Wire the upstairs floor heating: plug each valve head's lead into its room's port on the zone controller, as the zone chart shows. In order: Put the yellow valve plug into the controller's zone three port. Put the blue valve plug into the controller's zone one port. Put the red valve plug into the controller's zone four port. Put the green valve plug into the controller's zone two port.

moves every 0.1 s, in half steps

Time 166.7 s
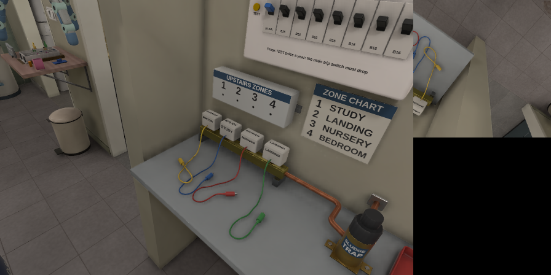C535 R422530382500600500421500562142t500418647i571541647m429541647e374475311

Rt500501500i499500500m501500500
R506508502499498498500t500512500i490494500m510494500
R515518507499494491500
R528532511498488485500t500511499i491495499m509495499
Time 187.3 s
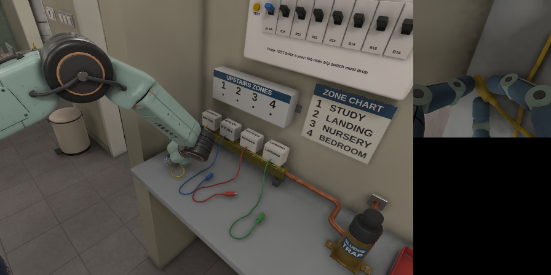C535 R472640426459564565534577446015t500483647i513506647m487506646e445537355

hold
Rm514494492
Ri486497493m513498494
Ri486499494m513500494
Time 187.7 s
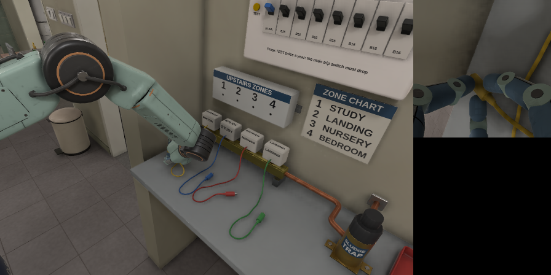C535 R472640426459564565534577446012t500483647i513502647m488502645e445537355

hold
hold
hold
hold
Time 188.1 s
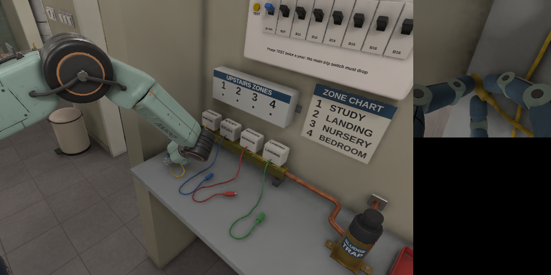C535 R472640426459564565534577446012t500483647i513503647m488503645e445537355

R501484498499502498500
R503464497499506498500
R511440493494514500500
R521426487487524500500
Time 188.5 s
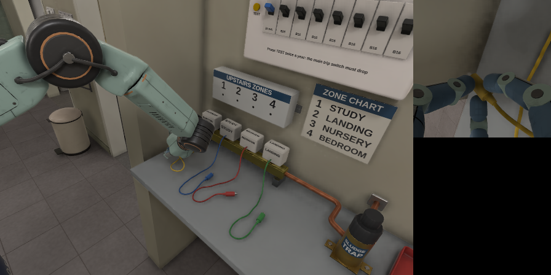C535 R473633425463566566531575442012t500483647i513503647m488503645e442530353

R529424482484530499500
R534432479484534499500
R536442479488536498500
R537446480490536499500
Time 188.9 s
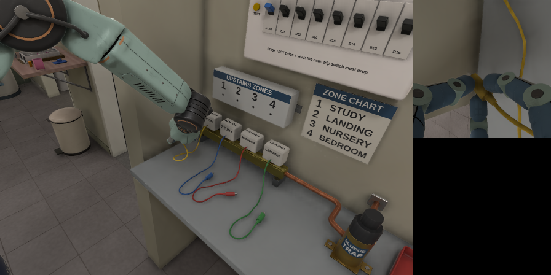C535 R482617420483574565513567427012t500483647i513503647m488503645e435515348

R539454481489536501500
R541456483491536501500
R541458483494536500500
R541462481494536498500
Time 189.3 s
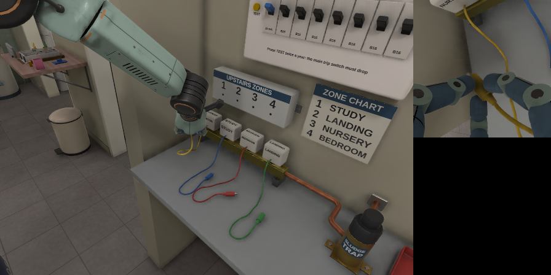C535 R491607416500578563491562422012t500483647i513503647m488503645e430507344

R543464482496538499500
R545464482498538499500
R549466484501538498500
R550468486503536497500
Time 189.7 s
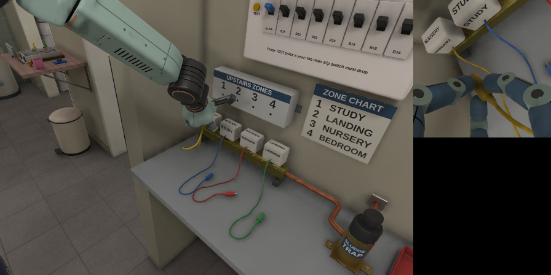C535 R502600412519578559470562428012t500483647i513503647m488503645e427502342

R553468489505536497500
R557468492505538497500
R564470496507538496500
R568472502510534495500
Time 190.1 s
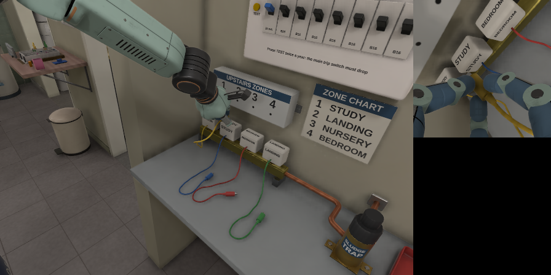C535 R517593411537575555452566442012t500483647i513503647m488503645e426502341

R567478512512530495500
R563484521512524493500
R545492524508514494500
R526496518504504495500
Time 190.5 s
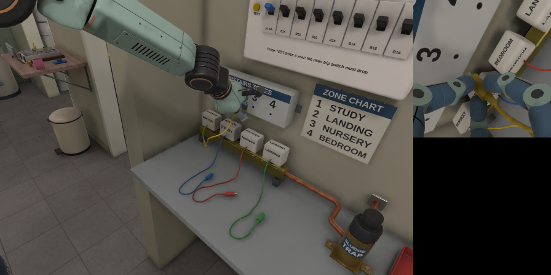C535 R529590415547569554447572454012t500483647i513503647m488503645e430506344

R514498510
hold
hold
hold
R501500502
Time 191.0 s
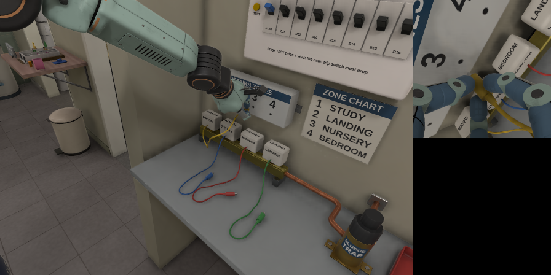C535 R530590416548569555448572455012t500483647i513503647m488503645e431508344

R505500504
R506500506
R508500507502502499500
R508500507
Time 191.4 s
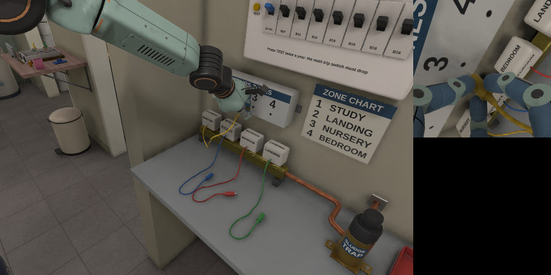C535 R531590417549568555448573455012t500483647i513503647m488503645e432509345

R508502507
R508502507
R508502507500502500500
R506500508
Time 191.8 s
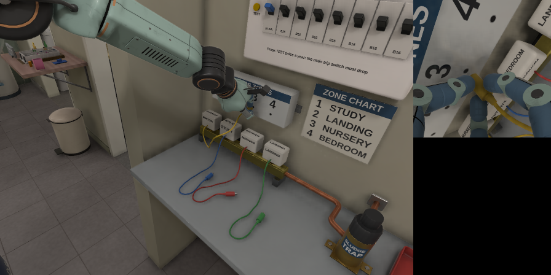C535 R533590418549568555448573456012t500483647i513503647m488503645e433511346

R506500508
R504502507
hold
hold
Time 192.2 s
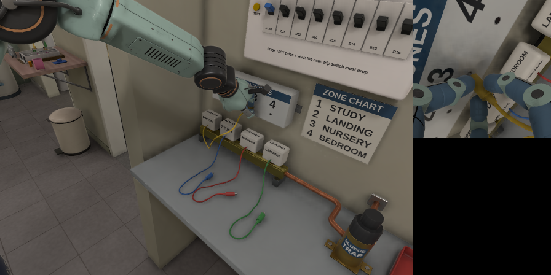C535 R534590420549568554448573456012t500483647i513503647m488503645e434512347

hold
R502500501
R505500504
R506500506
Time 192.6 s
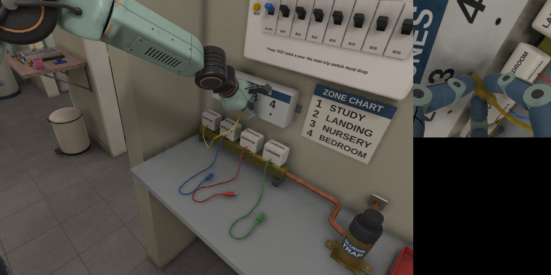C535 R534590420549568554448573456012t500483647i513503647m488503645e434512347

R506500506
R506500506
hold
hold
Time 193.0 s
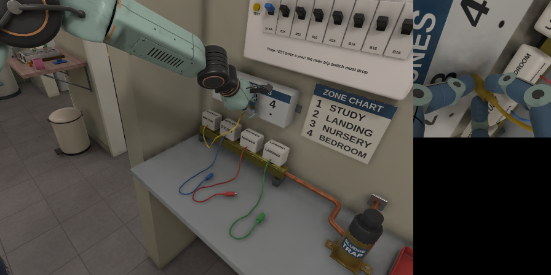C535 R535590421549568554448573456013t500483647i513504647m488504645e434513347

hold
R503500503
R505500506
R506500506
R506500508
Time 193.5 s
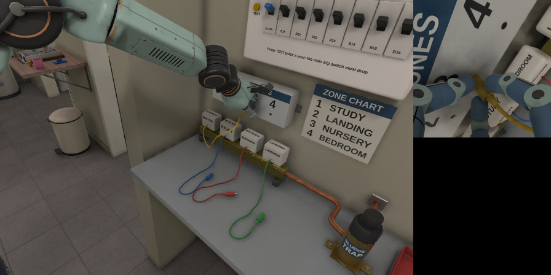C535 R536590421549568554448573456013t500483647i513505647m488504645e435514348

R506500506
hold
hold
R502502501
R499504498
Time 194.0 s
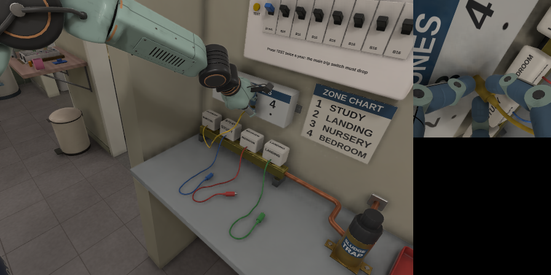C535 R536590421549568554448573456013t500484647i513505647m488505645e435514348

R499504498
hold
hold
R498500499i490498496m510498496
Ri496499499m504500499
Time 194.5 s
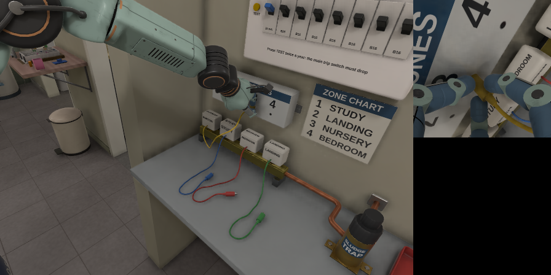C535 R535590421549568554448573456012t500483647i513503647m487503645e435513347

R497500497t500499500i501501500m499501500
Rt500496500i502502500m497502500
Rt500494500i504504500m496504500
Rt500493500i509509499m492508501
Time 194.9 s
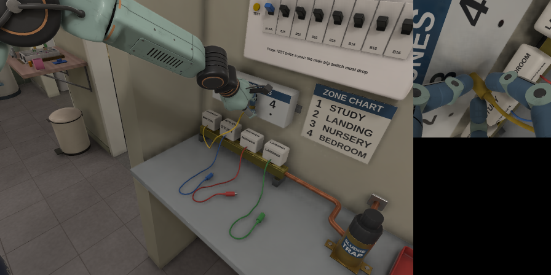C535 R535590420549568554448573456019t500480647i515505647m485505645e434513347

Ri507508499
Rm496505501
R498500499i501502500
R494500494
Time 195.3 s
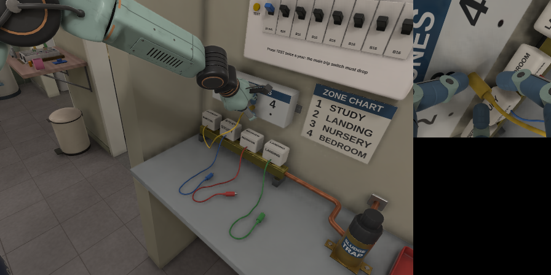C535 R535590420549568554448573456033t500476647i522512646m479511646e434513347

R486498485
R473488471499500502500
R460478459497500503500
R442470443496498505500
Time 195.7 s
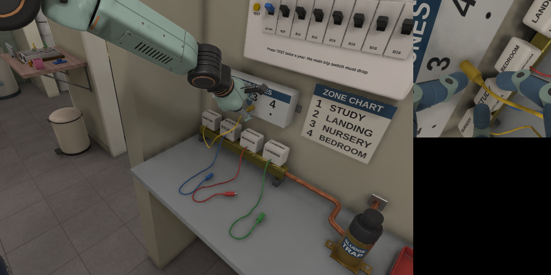C535 R529588415549569554447573456033t500475647i522512646m479512646e430506344

R429472432498494506500
R422482428501490504500
R420498427503488505500
R424528435505486506500
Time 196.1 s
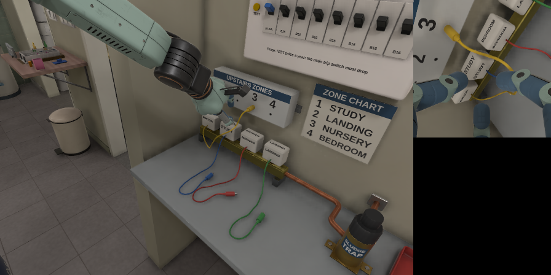C535 R512583399543569557448571453033t500475647i521512646m479512646e418493334

R431556444505486506500
R447580461503488503500
R463598478504488499500
R478608491503490497500
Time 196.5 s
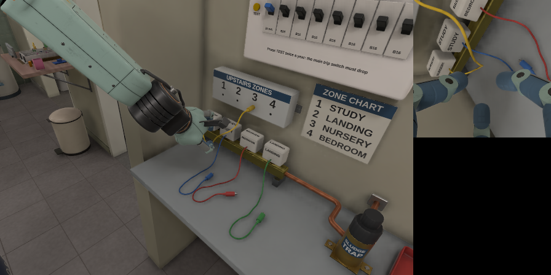C535 R500600390537567564451573451033t500475647i521512646m479512646e420493332

R488610498502492492500
R493610504499494489500
R498610508498494487500
R501598509496496486500
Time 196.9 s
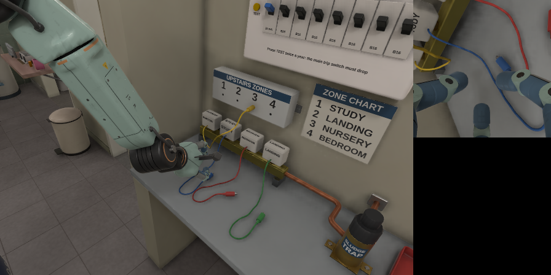C535 R498624391538565566460576449033t500475647i521512646m479512646e434507337

R504584507493498488500
R502558507494498492500
R501532504
R500516500
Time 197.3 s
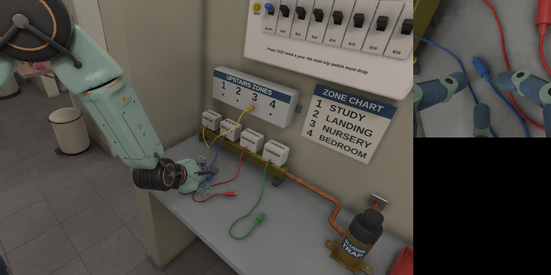C535 R499637392541564564465577446033t500475647i521512646m479512646e440517342

R500504500
hold
hold
R505502510501502498500t500501500m500501500
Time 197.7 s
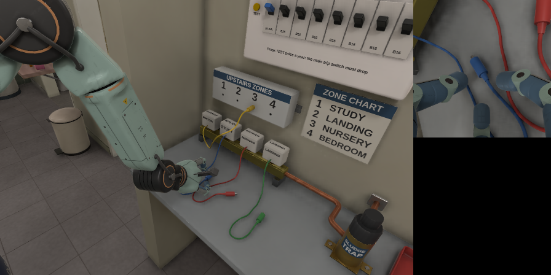C535 R499638392541564564465577446033t500475647i521512646m479512646e441517342

R511506520501504498500t500507497i492496497m508496497
R514512529500508500500t500503500i498499500m502499500
R517516534500512500500t500509496i489494495m511494495
R518522531500510500500t500498501i502501501m498501501
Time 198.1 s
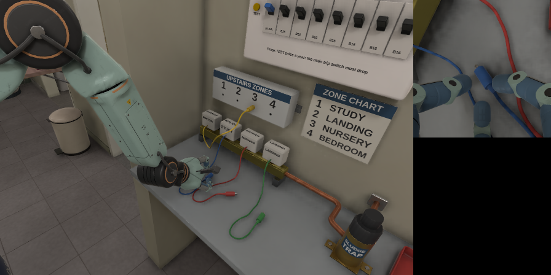C535 R502640398546564562462577448022t500480645i517510645m484509645e441521346

R515524526500506500500i502501502m497502502
R509522513i505503503
R505516506
hold
